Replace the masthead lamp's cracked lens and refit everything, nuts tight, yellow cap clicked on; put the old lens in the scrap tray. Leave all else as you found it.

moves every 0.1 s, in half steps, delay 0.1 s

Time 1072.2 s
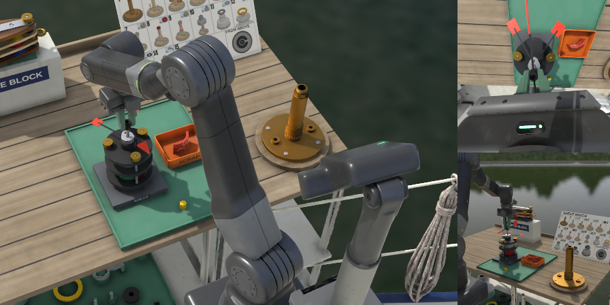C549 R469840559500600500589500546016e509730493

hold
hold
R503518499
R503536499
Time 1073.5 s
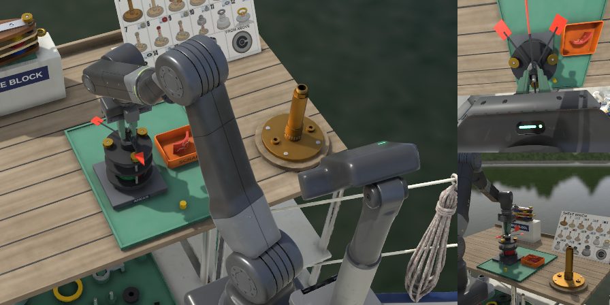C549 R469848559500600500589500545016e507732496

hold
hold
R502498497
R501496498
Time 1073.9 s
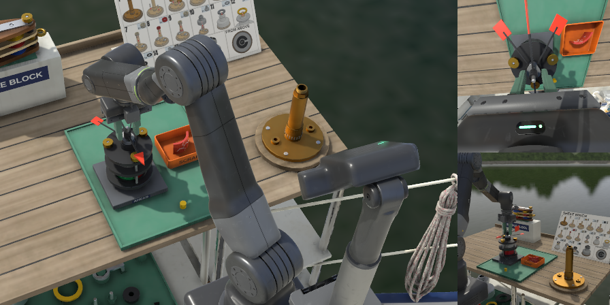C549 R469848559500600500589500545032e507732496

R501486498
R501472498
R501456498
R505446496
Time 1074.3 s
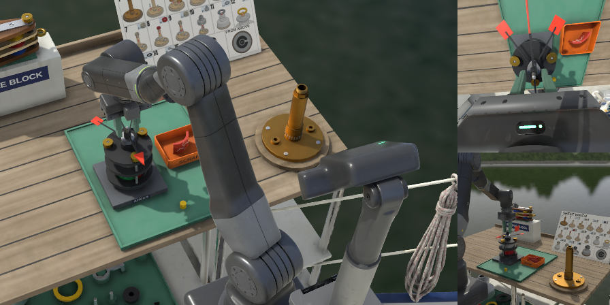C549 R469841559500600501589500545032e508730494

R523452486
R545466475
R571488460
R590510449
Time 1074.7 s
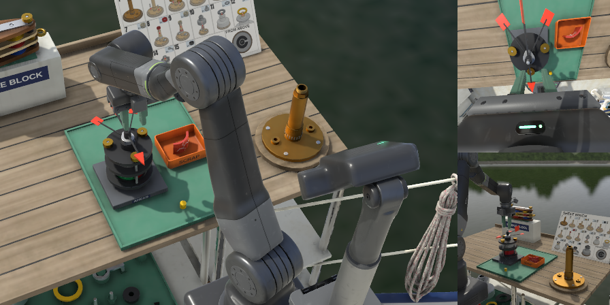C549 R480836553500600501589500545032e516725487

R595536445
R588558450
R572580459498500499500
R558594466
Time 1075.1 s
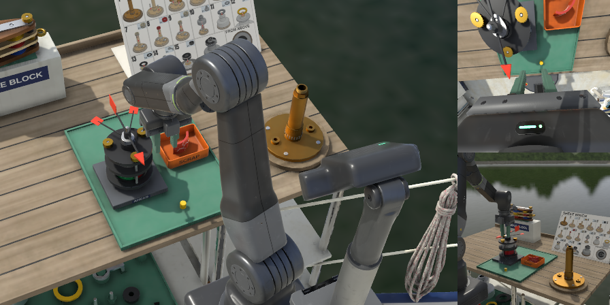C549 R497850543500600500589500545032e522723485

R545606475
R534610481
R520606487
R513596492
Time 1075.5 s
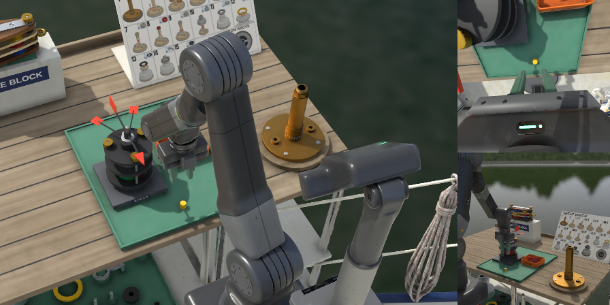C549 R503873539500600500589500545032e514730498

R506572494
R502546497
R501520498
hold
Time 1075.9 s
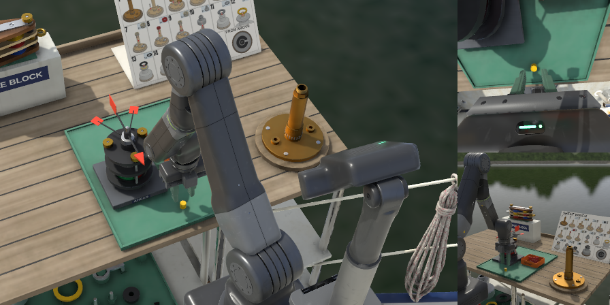C549 R504882539500600500589500545032e508737506

hold
R501510498
R501522498
R501532498
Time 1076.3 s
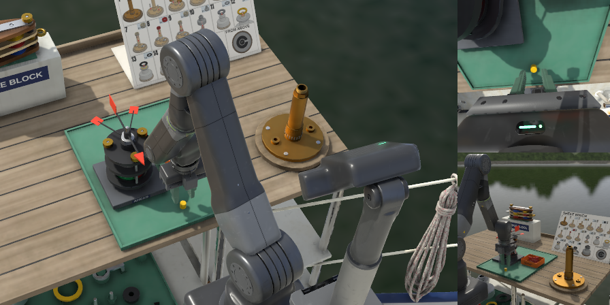C549 R504884539500600500589500545032e507739508

R500536500
R500530500
R501518498
hold
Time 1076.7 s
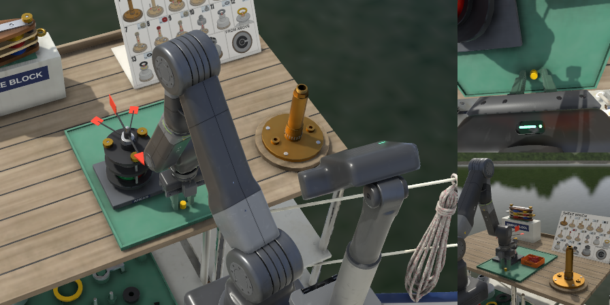C549 R504891539500600500589500545032e503743513

hold
R501498498500500500468
hold
hold
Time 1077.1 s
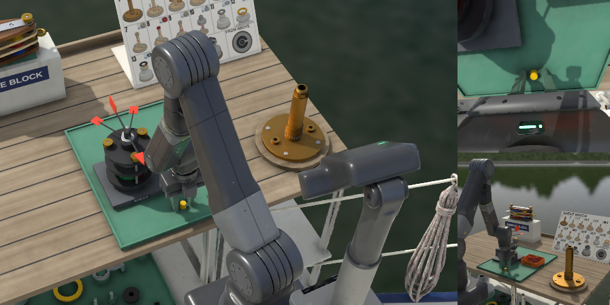C549 R504891539500600500589500545029e503743513

hold
hold
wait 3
R501488498
R501470498500502500500
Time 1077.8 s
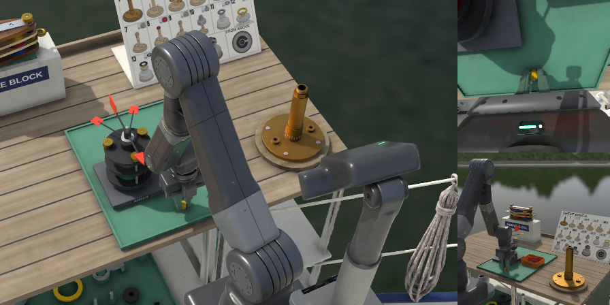C549 R504890539500600500589500545015e504743512

R500436500502508501500
R496406502500514500500
R488382507500520500500
R478374512500526500500
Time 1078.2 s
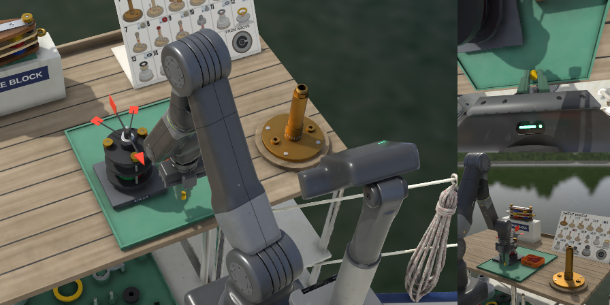C549 R503875540500600500592500538015e513731499

R464376519500530500500
R452382526500532500500
R437392535500532500500
R423406545497532501500
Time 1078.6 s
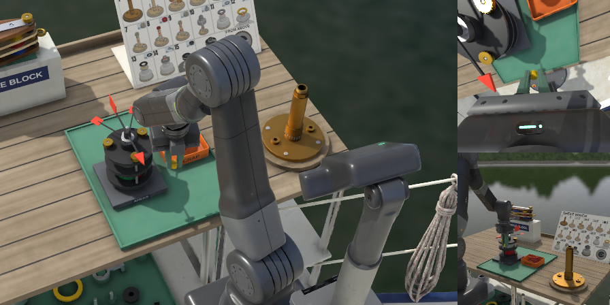C549 R495849544500600501599500517015e521723485

R407428551497530501500
R402450555500526500500
R413480549502520501500
R435504537502514501500
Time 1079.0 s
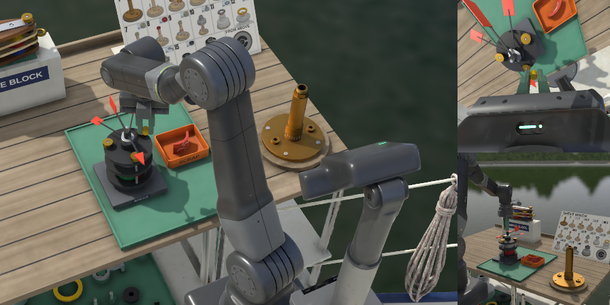C549 R473835556500600500600500494015e514727489

R466516519
R490518505502496501500
R501514498499470502500
R503510499500442500500
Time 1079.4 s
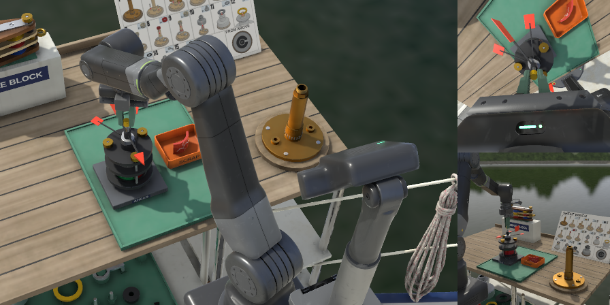C549 R468839559500600500600500501015e510730493

R503510499500428500500
R501510498500432500500
R501506498500458500500
hold
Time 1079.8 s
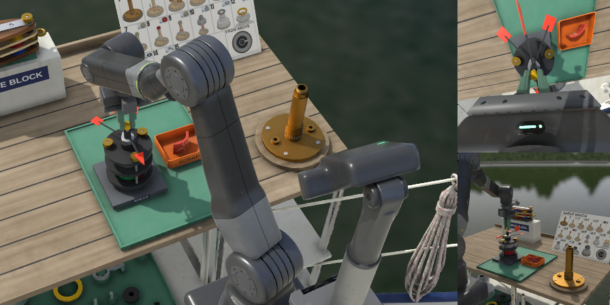C549 R468841559500600500591500542015e509730494

hold
R503498499500500500500
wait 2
R502508497
R502518497
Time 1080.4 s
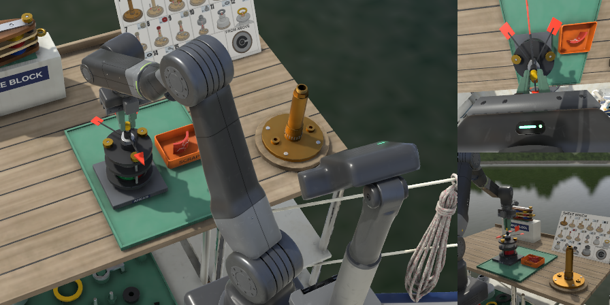C549 R469841559500600500589500545015e509730494

R501524498
R501524498
R501526498
hold
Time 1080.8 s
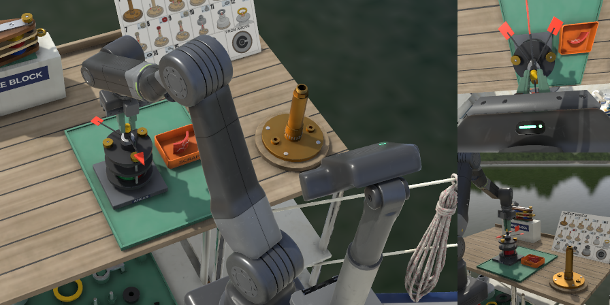C549 R469842559500600501589500545015e508731495

hold
R502510497
R502498497
R502494497
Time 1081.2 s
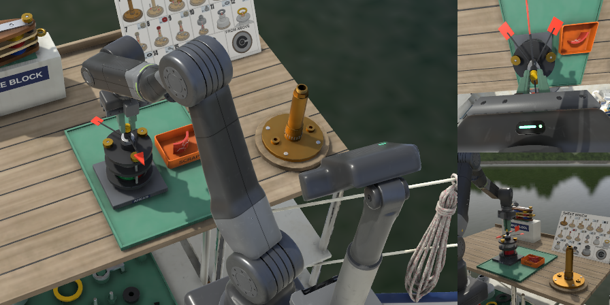C549 R469843559500600500589500545015e508731494

hold
hold
R502494497500500500517
hold
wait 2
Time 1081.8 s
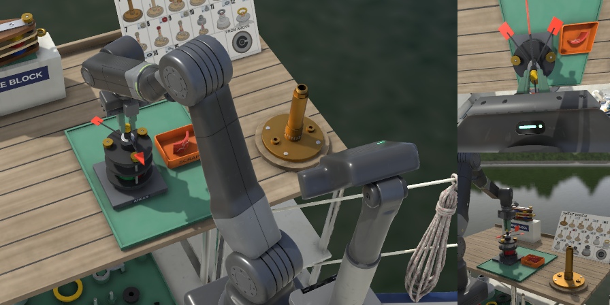C549 R469842559500600500589500545016e509730494

hold
hold
R502490501
R503470499
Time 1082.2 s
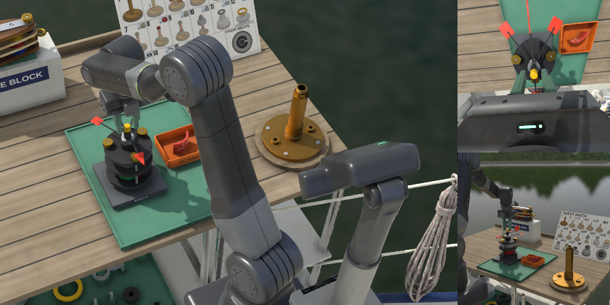C549 R469841559500600500589500545032e509730494

R503440499
R501408498
R501404498
R502426497
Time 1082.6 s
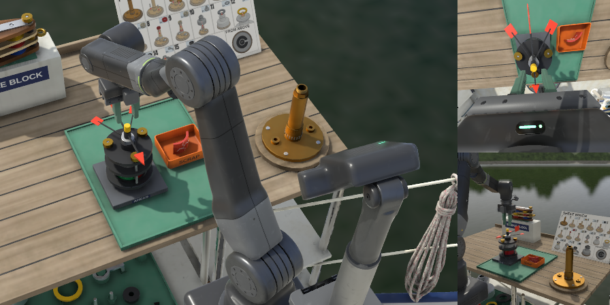C549 R469827559500600500590500545032e514726488

R503458499
R503482499
R501496498
hold
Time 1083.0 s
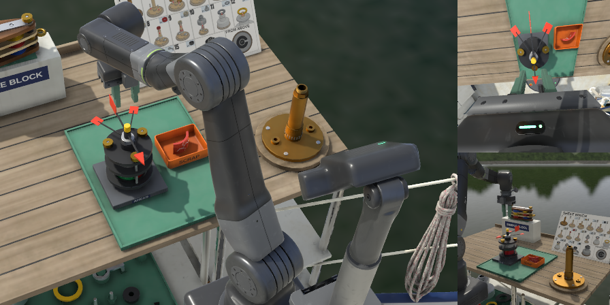C549 R469819559500600500590500545032e515725487

hold
hold
hold
hold
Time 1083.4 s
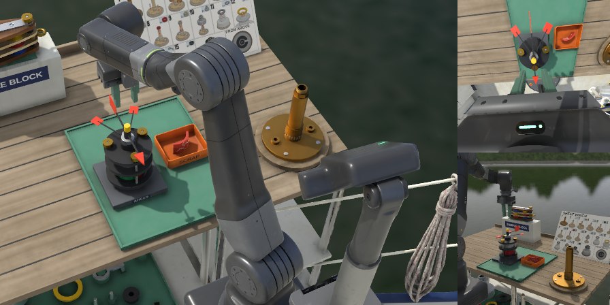C549 R469819559500600500590500545032e515725487

hold
hold
hold
hold
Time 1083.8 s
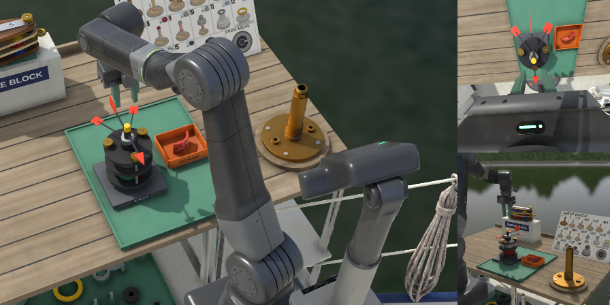C549 R469819559500600500590500545032e515725487

done
